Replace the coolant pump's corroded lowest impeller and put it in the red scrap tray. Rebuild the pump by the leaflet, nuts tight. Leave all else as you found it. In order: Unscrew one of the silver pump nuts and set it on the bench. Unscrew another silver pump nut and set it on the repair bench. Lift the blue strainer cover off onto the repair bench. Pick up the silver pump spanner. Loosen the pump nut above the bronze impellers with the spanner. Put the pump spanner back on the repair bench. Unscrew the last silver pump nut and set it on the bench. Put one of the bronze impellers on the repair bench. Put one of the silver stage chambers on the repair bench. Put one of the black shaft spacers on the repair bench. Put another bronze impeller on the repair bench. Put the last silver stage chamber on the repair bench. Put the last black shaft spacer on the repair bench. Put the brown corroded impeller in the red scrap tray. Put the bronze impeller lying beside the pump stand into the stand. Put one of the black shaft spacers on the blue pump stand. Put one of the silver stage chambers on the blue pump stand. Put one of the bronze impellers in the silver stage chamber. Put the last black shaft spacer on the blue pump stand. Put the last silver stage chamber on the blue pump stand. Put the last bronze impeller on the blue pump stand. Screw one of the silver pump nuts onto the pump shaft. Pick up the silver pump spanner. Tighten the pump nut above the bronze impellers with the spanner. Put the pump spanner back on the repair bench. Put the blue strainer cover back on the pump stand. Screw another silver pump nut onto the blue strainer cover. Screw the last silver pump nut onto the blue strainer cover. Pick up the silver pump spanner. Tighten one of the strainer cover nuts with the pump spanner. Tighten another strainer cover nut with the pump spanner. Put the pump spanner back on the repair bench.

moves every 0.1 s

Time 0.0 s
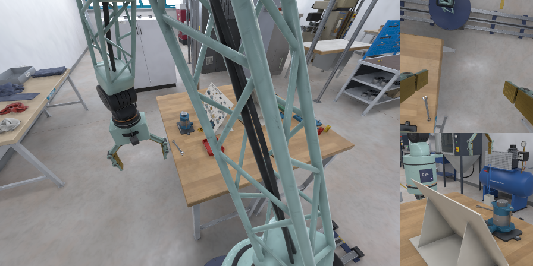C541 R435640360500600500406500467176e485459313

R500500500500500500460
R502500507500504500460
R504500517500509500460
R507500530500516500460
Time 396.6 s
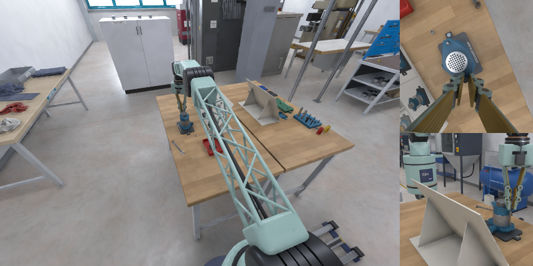C541 R463676523500600501405500533012e497568412

R500500501500539500500
R500500501499539500500
R500500501500539500500
R500500501501539500500
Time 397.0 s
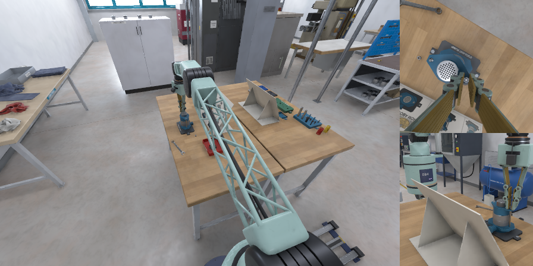C541 R463676523500600500440500580012e497569412

R500500500501539500500
R499500500501540499500
R499500500501540499500
R499500500501540500500
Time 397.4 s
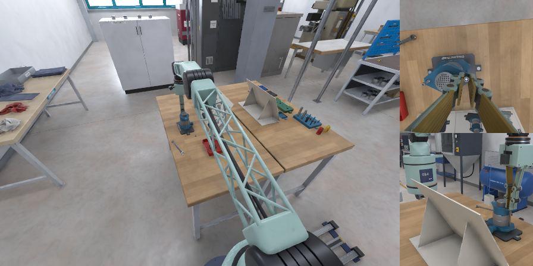C541 R463676523501600499496501600012e497571412

R499500500502540500500
R499500500501540500500
R499500501500536500500
R499500501500526501500
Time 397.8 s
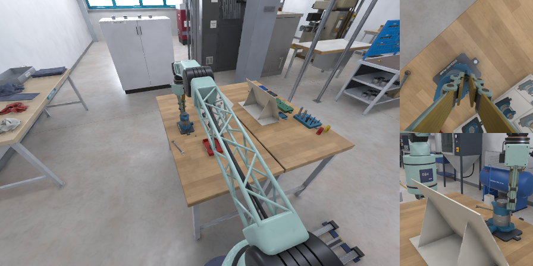C541 R463676523501600500553500585012e497569412

R499500501500516500500
R499500501500507500500
R499500501500502500510
R499500501501500501505
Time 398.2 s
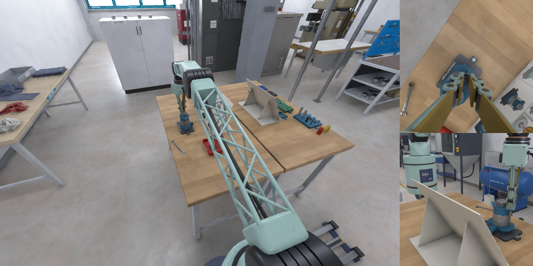C541 R463676523501600499566500575012e497570412

hold
hold
hold
hold
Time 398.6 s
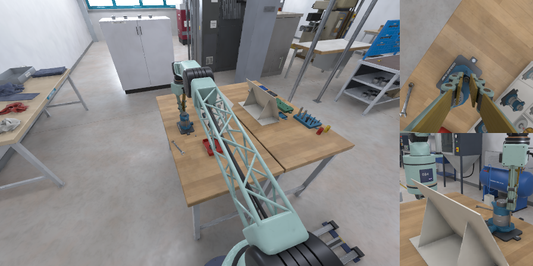C541 R463676523500600500565500576018e497569412

hold
hold
R500491500
R500483500500499500500
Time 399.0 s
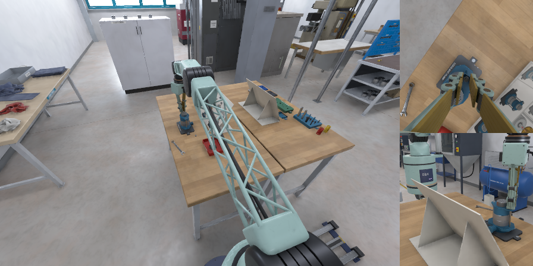C541 R463675523500600500565500576018e497568412

R500484500500496500500
R500492500500490500500
R500499500500479500500
R500499500500469500500
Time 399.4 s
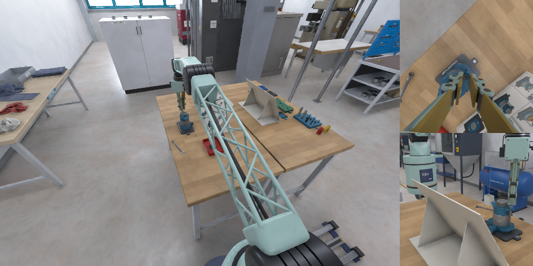C541 R463670523500600500551500586018e497565411

R500500500500463500500
R500501500500461499500
R500500500500460500500
R500500500500460500500
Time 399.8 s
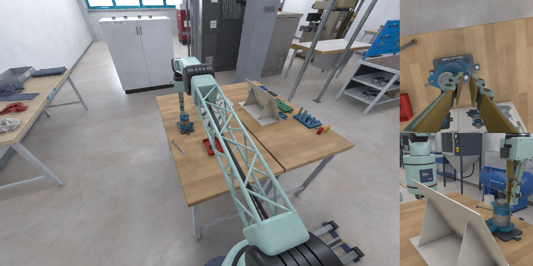C541 R463670523500600500494500600018e497566411

R501500500500460500500
R500499500500460500500
R500500500500460500500
R500501500500460500500
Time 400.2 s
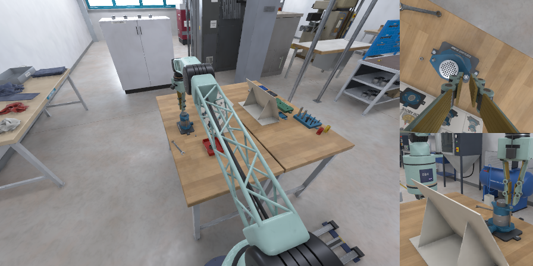C541 R463670523500600500431500573018e497565411

R500500500500460500500
R500501500500460500500
R500500500500460500500
R500499500500460500500
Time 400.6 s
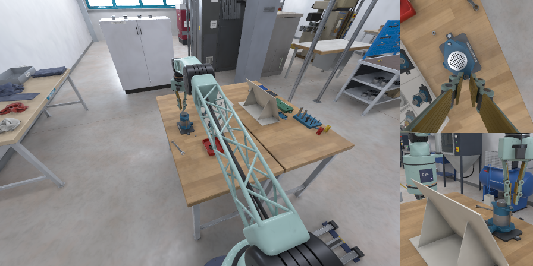C541 R463670523500600500402499519018e497565411

R500500500500460500500
R500501500500460500500
R500499500500459500500
R500500500500460500500
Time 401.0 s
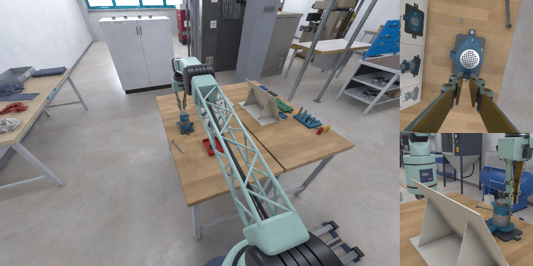C541 R463670523499600500409499458018e497566411

R500500500500460500500
R500500500500460500500
R500500500500460500500
R500500500500460500500
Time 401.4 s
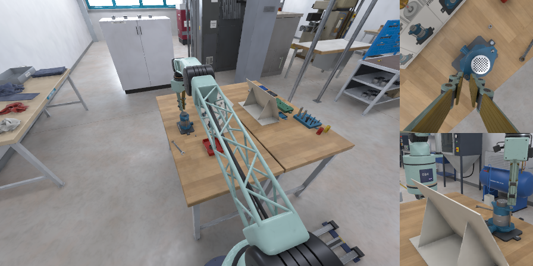C541 R463670523499600500451499413018e497567411

R500500500500460500500
R500500500500460500500
R500500500500460500500
R500500500501460500500
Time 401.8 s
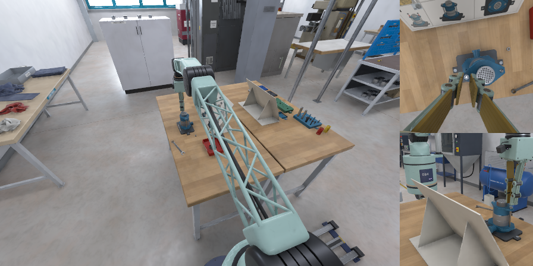C541 R463670523500600499511500401018e497567412

R500500500501460500500
R500500499500460500500
R500500500500460500500
R500500500500460500500
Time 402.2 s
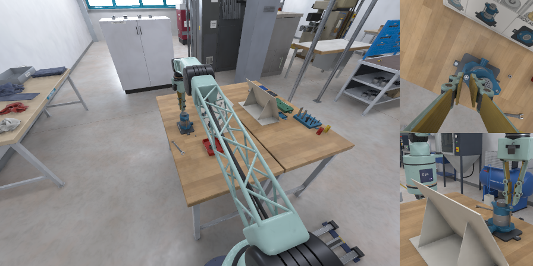C541 R463670523500600500567500425018e497566411

R500499500500460500500
R500500500500462500500
R500501500500465500500
R500502500500474500500
